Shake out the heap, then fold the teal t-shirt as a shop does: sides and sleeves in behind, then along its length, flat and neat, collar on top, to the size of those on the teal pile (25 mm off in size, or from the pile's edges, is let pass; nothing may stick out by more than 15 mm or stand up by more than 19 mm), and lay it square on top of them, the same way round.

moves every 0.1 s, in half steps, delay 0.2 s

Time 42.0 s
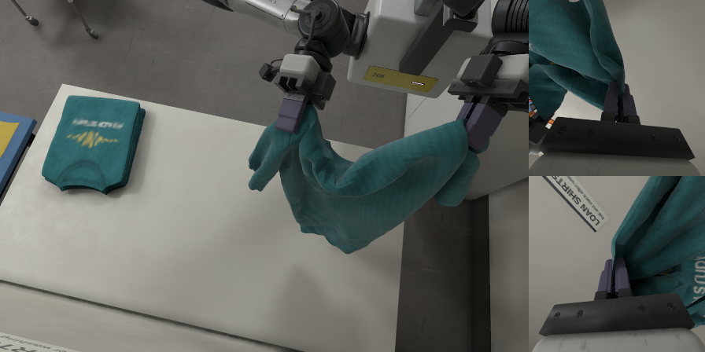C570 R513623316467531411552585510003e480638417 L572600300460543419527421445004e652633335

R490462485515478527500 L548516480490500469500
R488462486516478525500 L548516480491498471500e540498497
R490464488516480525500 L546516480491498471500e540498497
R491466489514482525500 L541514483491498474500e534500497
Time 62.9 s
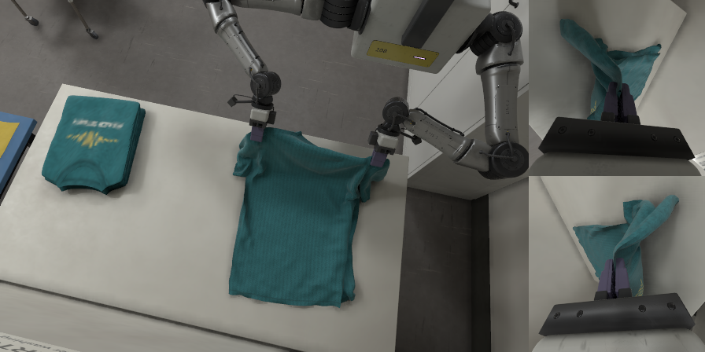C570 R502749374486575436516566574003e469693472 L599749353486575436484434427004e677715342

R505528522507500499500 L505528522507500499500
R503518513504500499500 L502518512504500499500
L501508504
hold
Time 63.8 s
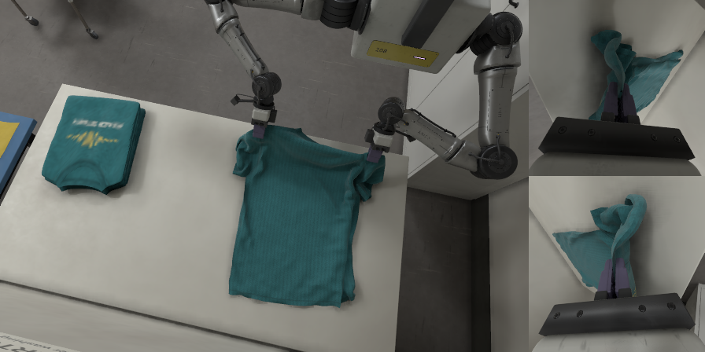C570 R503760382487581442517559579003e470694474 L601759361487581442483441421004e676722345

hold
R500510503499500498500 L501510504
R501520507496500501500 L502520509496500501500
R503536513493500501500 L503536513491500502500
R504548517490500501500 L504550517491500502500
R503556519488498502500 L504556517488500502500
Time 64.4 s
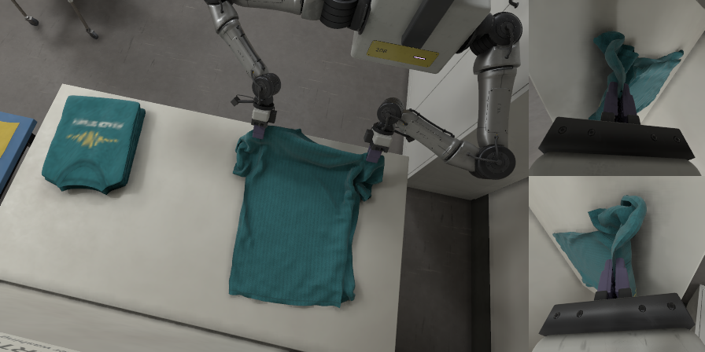C570 R503762383487579441517561578003e470694474 L601762362487579440483439423004e676724345

R503554519487498503500 L504556517488500502500
R503550516490500503500 L506550516490500503500
R503542513491500502500e500508479 L505542515491500502500
R502530509493500501500e501510489 L502530509
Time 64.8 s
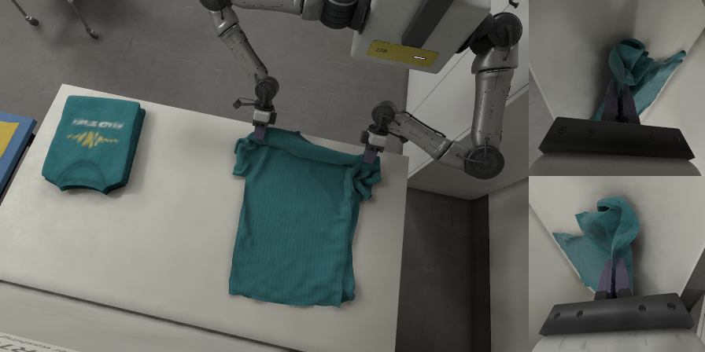C570 R504774387486574434516568572003e469695472 L602774365485574434484433428004e675731348

R502518506496500501521e500510497 L500518506497500500520e493504504
R501508504 L500508503
hold
R500502500
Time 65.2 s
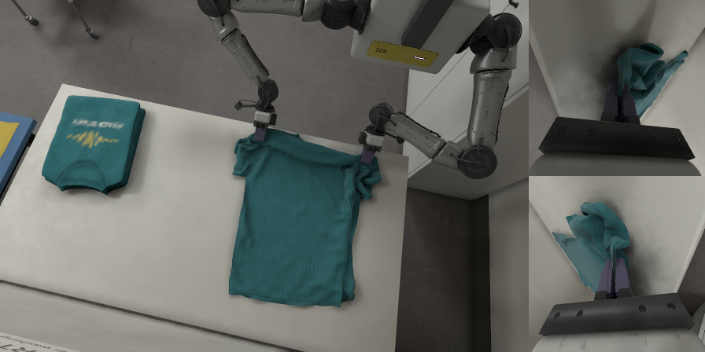C570 R505779388485571431515571569003e469696469 L602779367485571431485430431004e674735350

hold
hold
hold
hold
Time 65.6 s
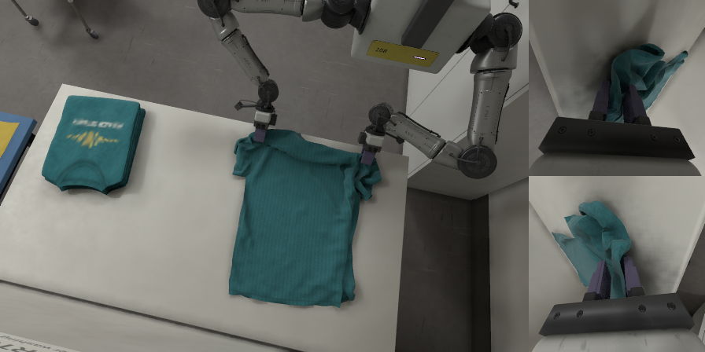C570 R505780388485571431515571569024e469697469 L602780367485571431485430431024e674735350

L501500502
R501496507 L504496507500500500504
R503490516500500500504 L505488515498500501500
R506480529 L505480527
R507470536500500500507 L507472536500498500506
R506466532502502499500 L506466532
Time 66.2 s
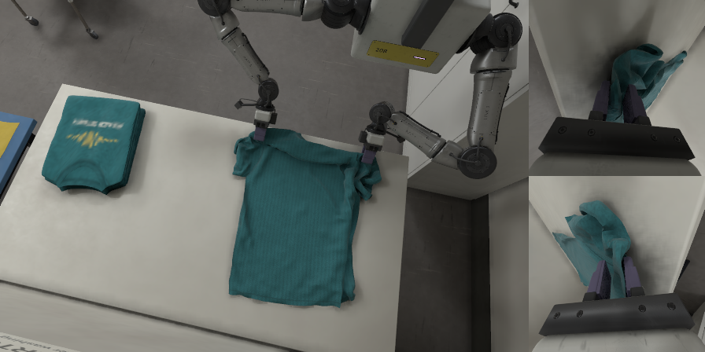C570 R505779389485571431515571569024e469696471 L603779368485571431485430431024e674735350

R503464519505506496505 L504464520504496502505e487494498
R498462504509514489500 L502462506514488504500e491480489
R495460497515520484505 L502460496521480506505e495472485
R493458495517522483500 L502458493523476509500e504474486
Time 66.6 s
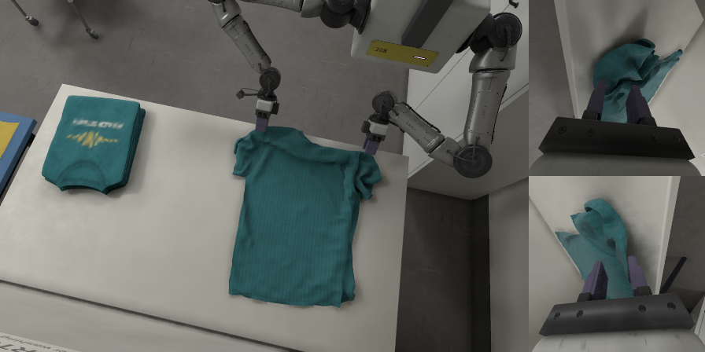C570 R506772396485572432517569570036e471692480 L604772375485572432487430430035e671735351

R490456495518522482505 L503456492523476509505e509476489
R491454492518524482500 L504454489525476508500e511470485
R488452489520524483505 L502452487525476508505e513464481
R488450486520524483500 L501450486525476508500e512456480
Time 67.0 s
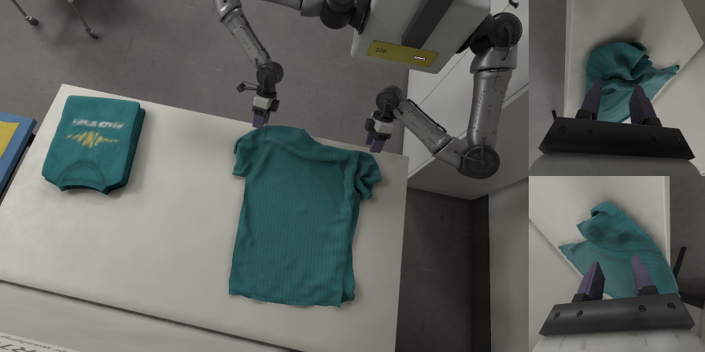C570 R505763396484581444536557573046e472690483 L605763374491581442503442418045e671730348

R487450488520524480505 L500448484523476509505e514452480
R488450486520524480500 L501448483523476509500e518450482
R488450486518522482504 L501448483525478508505e518448484
R491448487518522482500 L500448482525476508500e521446485
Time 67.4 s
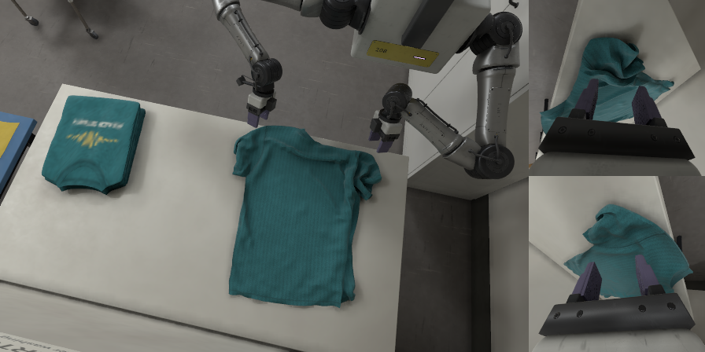C570 R502752393487590459556541572056e471690482 L605752371495590457521459411056e674721344

R491448487517524483504 L499448483523474509503e524446485
R491448487515528487500 L500450482519472507500e517442489
R492450488512530492503 L500450479514468504503e509434489
R491450487510530494500 L499448477511466501500e505422490
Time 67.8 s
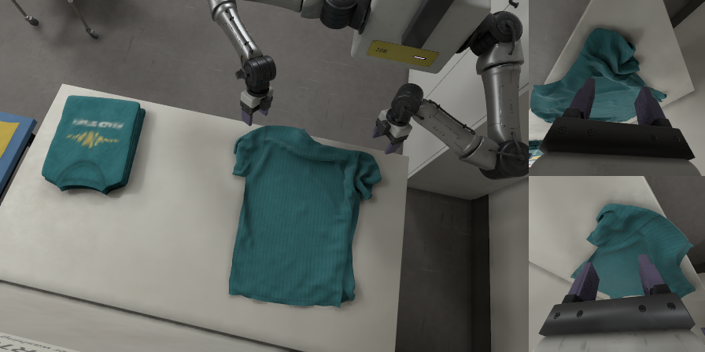C570 R500741390494596473572523565064e470689477 L605741368495596473539477411064e678709341

R491450484510530494503 L499448477511466501503e508416494
R491448484510530494500e496496477 L499448474513466502500e516412497
R493448485510530494504 L499448472511466504504e518430500
R494448484510530494500 L498446470511466504500e513454502
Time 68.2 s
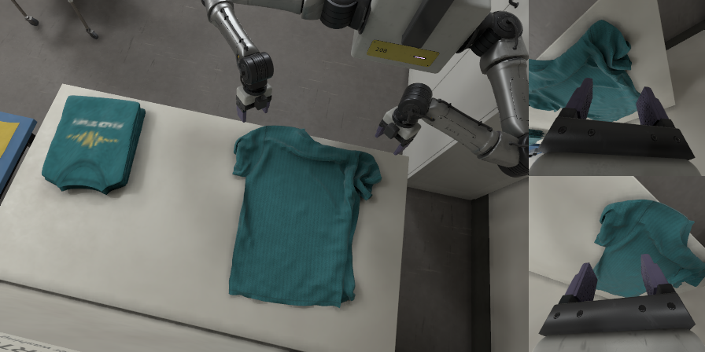C570 R498730387495598483586513549070e469688471 L605730363499598482560486421069e680694339

R493446482510532494503 L495446470513466502503
R491446484510530494500 L496446467511466501500
R493446482512530495500 L498446467511466501500
R494452484510528497500 L498452470510470502500
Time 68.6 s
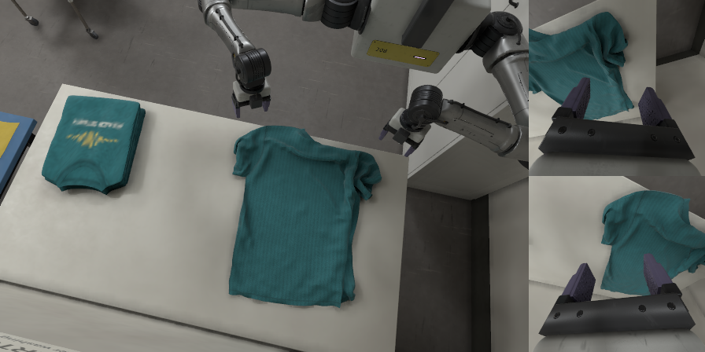C570 R496719384497600491596506529077e468687463 L605719357500600491578494438076e683682339

R495460485507524496503 L496460474507474502503e501470504
R497472490505516496500 L497472481506480500500e505474503
R498482494503510497500 L498482488504488502500e503482503
R499492498 L500492494e501494502
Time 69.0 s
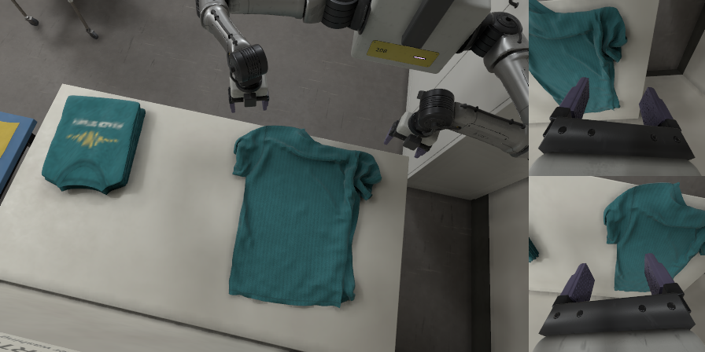C570 R495708381499600499600501509080e468685455 L604708350500600498590499457079e683677340

hold
L500500500500500500500
hold
hold
